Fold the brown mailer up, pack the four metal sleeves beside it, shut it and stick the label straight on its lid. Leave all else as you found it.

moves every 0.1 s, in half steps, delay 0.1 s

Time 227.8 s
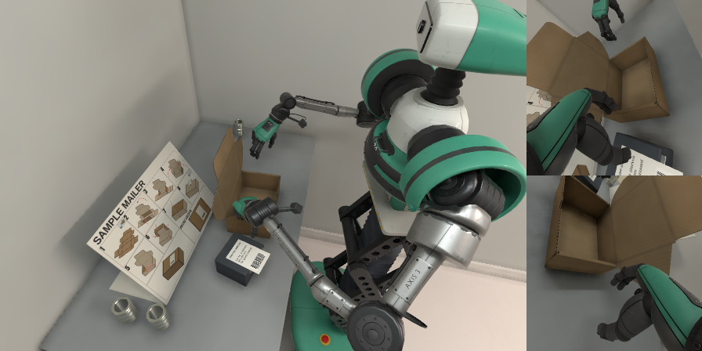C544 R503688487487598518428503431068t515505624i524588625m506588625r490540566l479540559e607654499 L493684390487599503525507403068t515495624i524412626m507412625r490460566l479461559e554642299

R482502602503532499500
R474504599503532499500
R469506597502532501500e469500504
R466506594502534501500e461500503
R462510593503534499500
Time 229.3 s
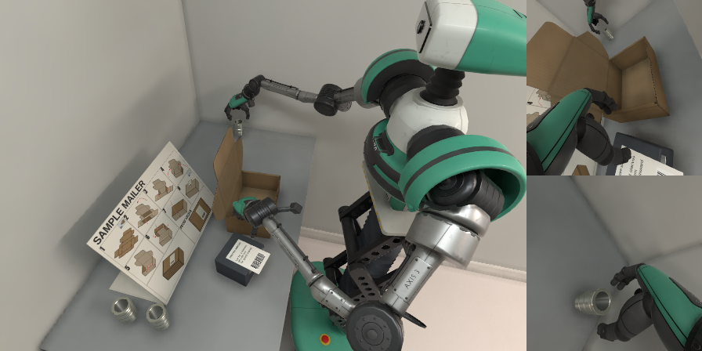C544 R474696558507597523401505510068t515505624i524588625m506588625r490540566l479540559e565641502 L493684390487599503525506403068t515495624i524412626m507412625r490460566l479461559e554642299

hold
hold
hold
R503498499
hold
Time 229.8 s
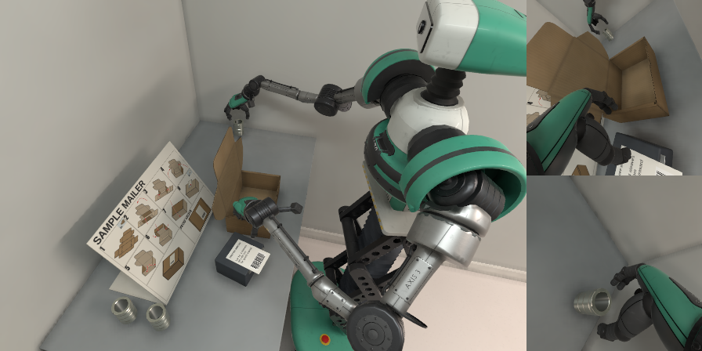C544 R474696558507597524401505510068t515505624i524588625m506588625r490540566l479540559e566641502 L493684390487599503525506403068t515495624i524412626m507412625r490460566l479461559e554642299

hold
hold
hold
R498514495502500505500
R499528491503500510500
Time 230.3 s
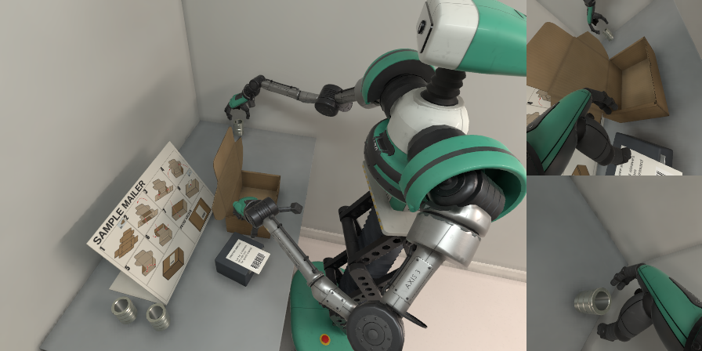C544 R475696558507597524401505510068t515505624i524588625m506588625r490540566l479540559e566642502 L493684390487599503525506403068t515495624i524412626m507412625r490460566l479461559e554642299

R501536492
R501534496501498503500
R499532497
R498530499
R500518500
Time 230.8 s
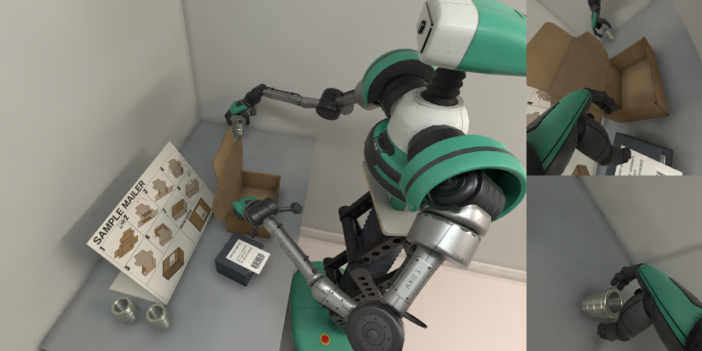C544 R474705556503597526400500509068t515505624i524588625m506588625r490540566l479540559e566644500 L493684390487599503525506403068t515495624i524412626m507412625r490460566l479461559e554642299

hold
hold
hold
R500500500
Rt500505500i500497500m500497500
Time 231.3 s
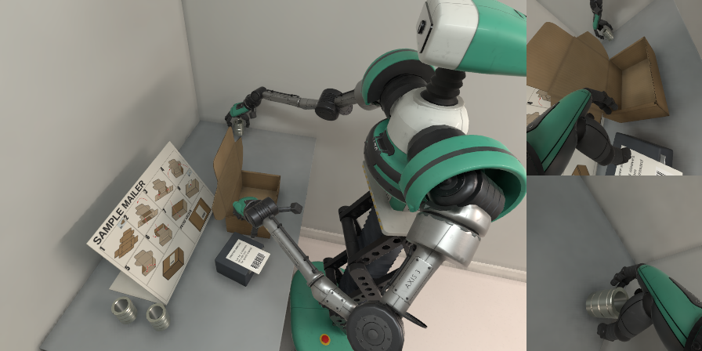C544 R474707556502597526400500509068t515505624i524588625m506588625r490540566l479540559e566644499 L493684390487599503525506403068t515495624i524412626m507412625r490460566l479461559e554642299

Rt500507500i500494500m500495500
Rm500495500
Rt500506500i500494500m500495500
Rt500505500i500495500m500495500
Rt500504500i500495500m500495500
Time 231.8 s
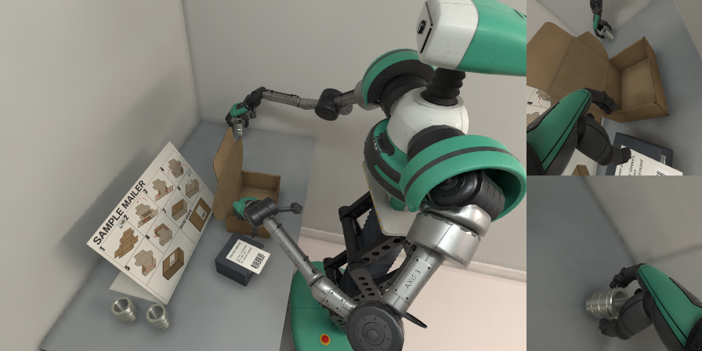C544 R474707556502597526400500509054t515513624i524581625m506582626r490540566l479540559e566644499 L493684390487599503525506403068t515495624i524412626m507412625r490460566l479461559e554642299

Rt500504500i500495500m500495500
Rt500503500i500495500m500495500
Rt500504500i500501500m500495500
Ri500498500m500498499
Rt501513498i499494499m500495498r500500497l500500498
Rt502522496i499489498m500490497
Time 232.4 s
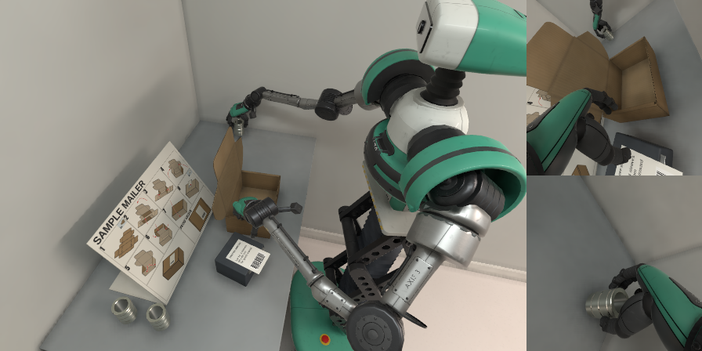C544 R474707556502597526400500509046t515516624i524577625m506577626r490540566l479540559e566644499 L493684390487599503525506403068t515495624i524412626m507412625r490460566l479461559e554642299

R500496500t502523495i499489498m500489497r500500497l500500497
R500476500t502523495i499488498m500488497r500500497
R500452500t501523495r500500497l501501498
R504426495500496500500r500500497l501501498
R509410486500490500500r500500497l500501498
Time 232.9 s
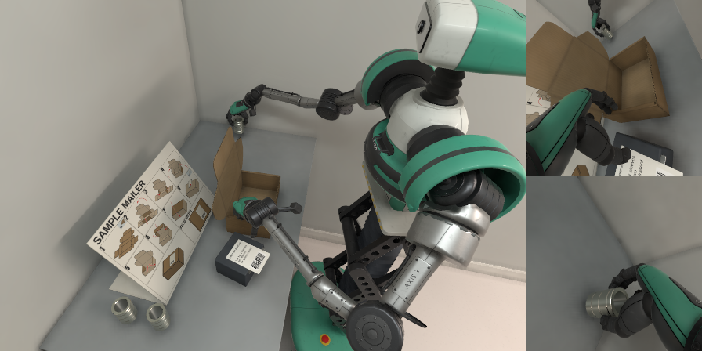C544 R474702556502597526400500509043t515518624i524575625m507576625r490540562l479540556e568644500 L493684390487599503525506403068t515495624i524412626m507412625r490460566l479461559e554642299

R515412474500482500500
R524428462498474499500r500501497l500500498
R535452448498470499500
R544474435498470499500t502523495l500501498
R551486420498470499500r499501499e566524497
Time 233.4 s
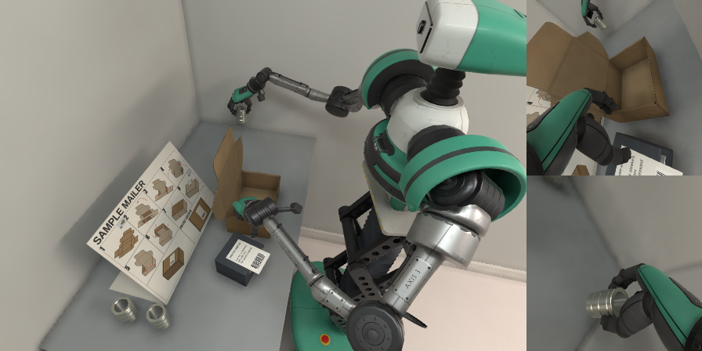C544 R480682546497596527401500488043t515518624i524575625m507576625r491541558l479541553e583646506 L493684390487599503525506403068t515495624i524412626m507412625r490460566l479461559e554642299

R556490411498470499500
R558492406498470499500
R558492404498472499500r500501499l500500499
R555494402498470499500
R548496402499470497500
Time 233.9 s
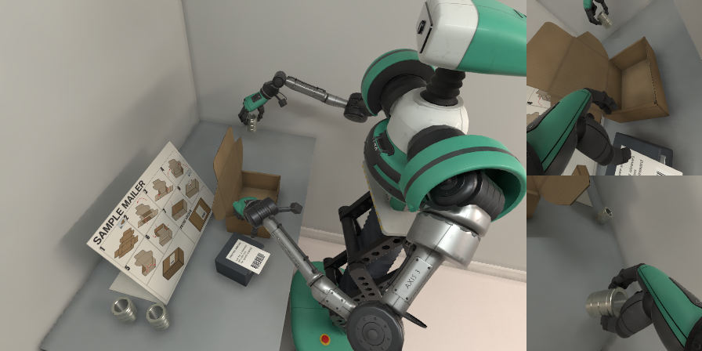C544 R493680524490596525407500464043t515518624i524575625m507576625r490542557l478542552e598651504 L493684390487599503525506403068t515495624i524412626m507412625r490460566l479461559e554642299

R541498400499468497500
R534500400498466499500
R524498398498466499500
R517498394498466499500e503508491
R512498392498464499500e492508491
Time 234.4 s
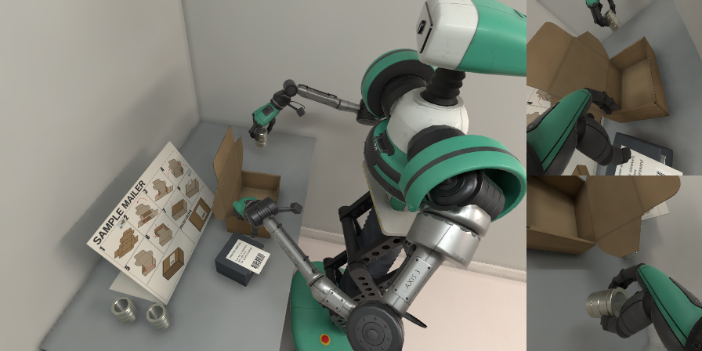C544 R503680494483596521423501436043t515518624i524575625m507576625r490542556l478542551e608653500 L493684390487599503525506403068t515495624i524412626m507412625r490460566l479461559e554642299

R508498391498464499500
R505498392498466499500
R505500392498466499500
R507500393498466499500t503524495r500501500
R507502394500466500500
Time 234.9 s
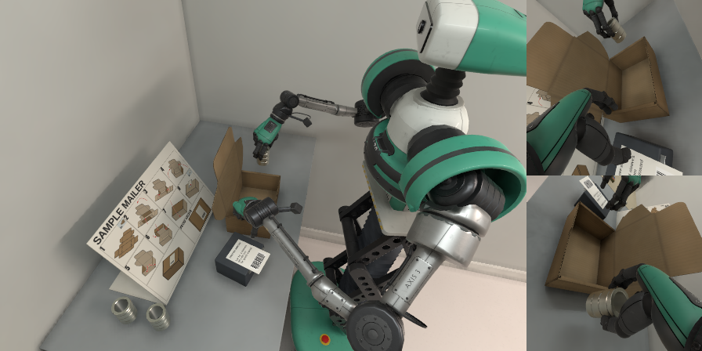C544 R504680468479597515445501417043t515518624i524575625m507576625r490542556l478542551e603654500 L493684390487599503525506403068t515495624i524412626m507412625r490460566l479461559e554642299

R507506401499472502500e465518479
R504516415497478501500e473520474
R503542442498486499500e491518476
R502564469
R502574488
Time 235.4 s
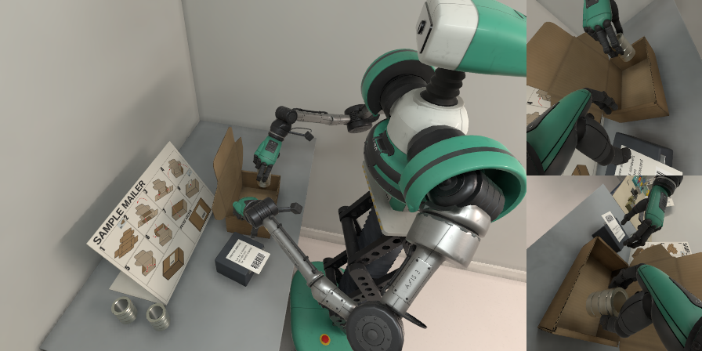C544 R505685444476597510465501406043t516518624i524575625m507576625r490543556l478542551e596658495 L493684390487599503525506403068t515495624i524412626m507412625r490460566l479461559e554642299

R501568496
R500562500
R500554500
R501532498
R503510499
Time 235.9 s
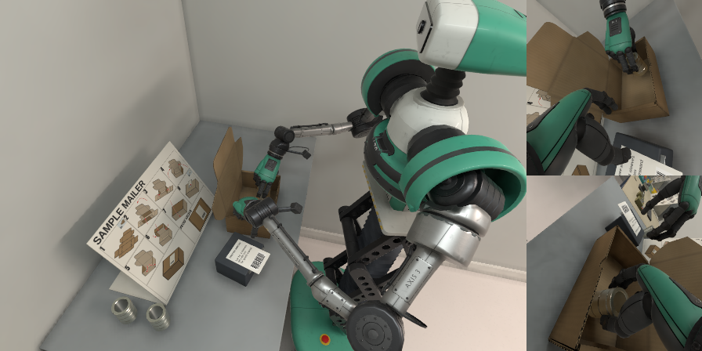C544 R505703443476597509465501406043t516518624i524575625m507576625r490543556l478542551e599660492 L493684390487599503525506403068t515495624i524412626m507412625r490460566l479461559e554642299

hold
hold
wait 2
R500496500
hold
hold
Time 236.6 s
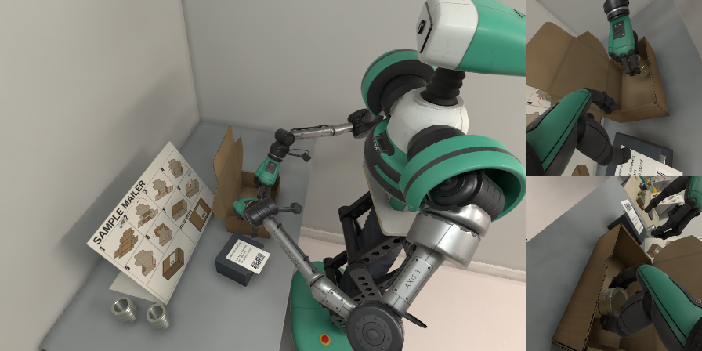C544 R505705443476597509465501406043t516518624i524575625m507576625r490543556l478542551e599660492 L493684390487599503525506403068t515495624i524412626m507412625r490460566l479461559e554642299

hold
R500500500
R500504500
R500508500
R500508500
R501508498
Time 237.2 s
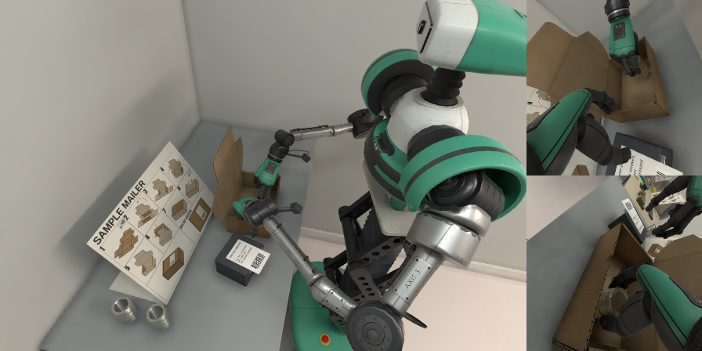C544 R505706443476597509465501406043t516518624i524575625m507576625r490543556l478542551e599660491 L493684390487599503525506403068t515495624i524412626m507412625r490460566l479461559e554642299

R503506499
R500498500
R500498500
hold
hold
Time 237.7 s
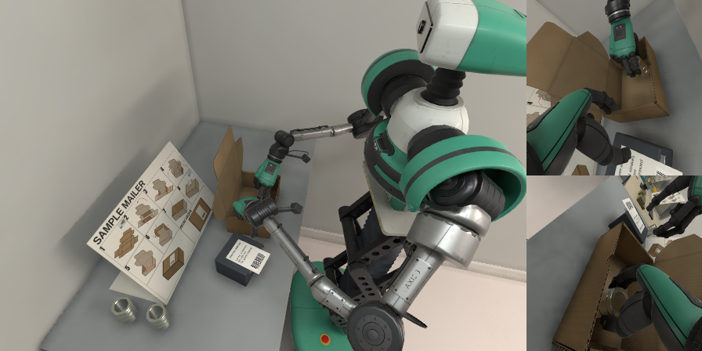C544 R505706443476597509465501406043t516518624i524575625m507576625r490543556l478542551e599660491 L493684390487599503525506403068t515495624i524412626m507412625r490460566l479461559e554642299

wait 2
R502500501t501519496i499491498m500491498
Rt500507499i499496499m500497499
Rt500499500i500501500m500501500
Rt500499500i500501500m500501500
Rt500498500i500502500m500501500
Rt500498500i500502500m500502500
Rt500495500i500505500m500505500r500500501l500500501
Rt500490500i500510500m500510500r500497503l500498504
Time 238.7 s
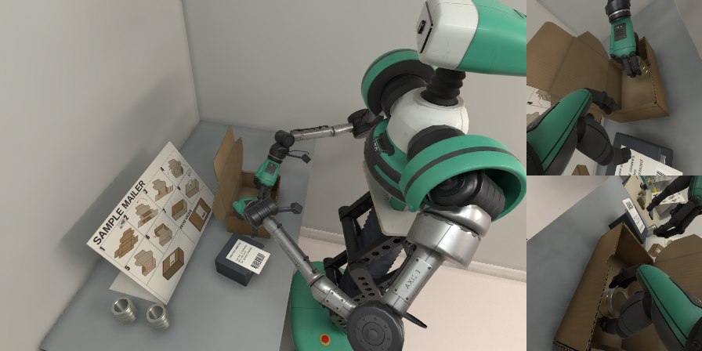C544 R505706443476597509465501406049t515515624i524578625m507579625r490543556l478542551e599660491 L493684390487599503525506403068t515495624i524412626m507412625r490460566l479461559e554642299

Rr500497504l500499503
Rr500500505l501498505
Ri499502500r500500504l501500503
Rl500500503
R500496500r500500502l500500502
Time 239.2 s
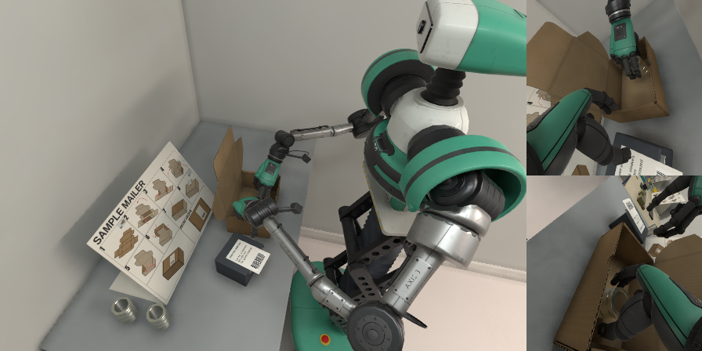C544 R505706443476597509465501406068t515505624i524588625m507588625r490541563l478540557e599660491 L493684390487599503525506403068t515495624i524412626m507412625r490460566l479461559e554642299

R500468500r500500502
R500436500r500500502
R500426500r500500502l501500501
R501434504500502500500r500500502
R505444529500510500500
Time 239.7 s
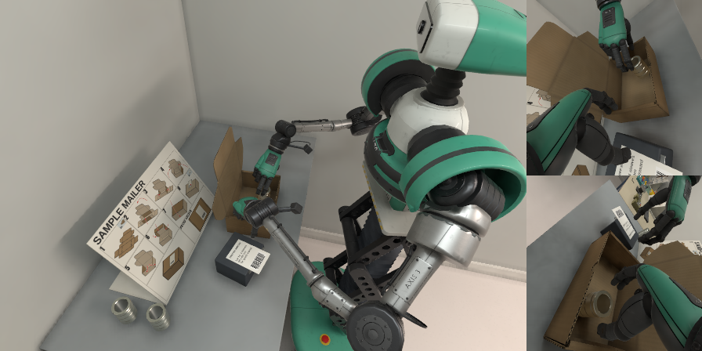C544 R505692443476597509465500406069t515505624i523588625m507588625r490541565l479540559e597658495 L493684390487599503525506403068t515495624i524412626m507412625r490460566l479461559e554642299

R510452556500520500500l500499501e527486520
R515462579500528500500e546484520
R519472593500532500500e556480517
R523482599500534500500e561480513
R526488598501532498500e560484504
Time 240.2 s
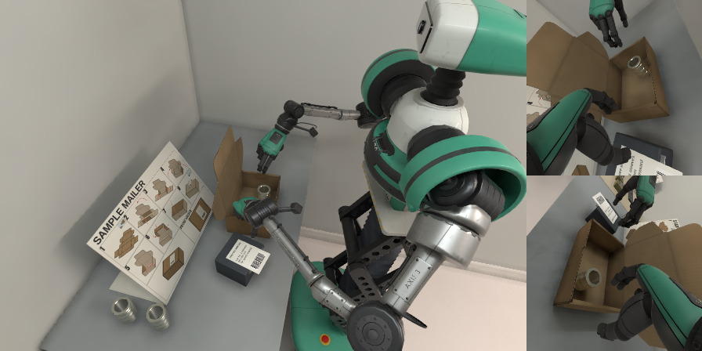C544 R509683461478596514446500416069t515505624i523588625m507588625r490541566l479539560e606654499 L493684390487599503525507403068t515495624i524412626m507412625r490460566l479461559e554642299

R526494598501530498500
R524494597500530500500
R526496598500530500500
R528496598501530498500
R530496599503528499500
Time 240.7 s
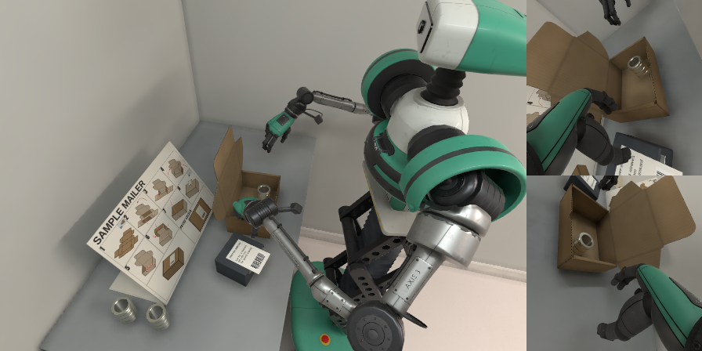C544 R517680490483597519423499436069t515505624i523588625m507588625r490541566l479539560e623650497 L493684390487599503525507403068t515495624i524412626m507412625r490460566l479461559e554642299

R530496599503528499500
R531498600501528498500e522502484
R533500600501526498500
R533500600502526501500
R533500596502524501500
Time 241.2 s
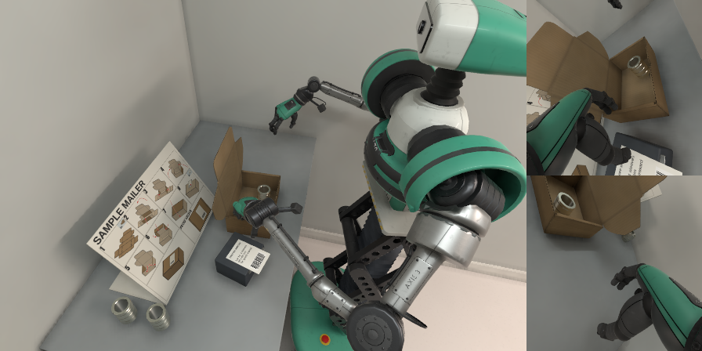C544 R526680517489597523410500457069t515505624i523588625m507588625r490541566l479539560e630650494 L493684390487599503525506403068t515495624i524412626m507412625r490460566l479461559e554642299

R521500562501516498500
R507498522
hold
hold
R500500500
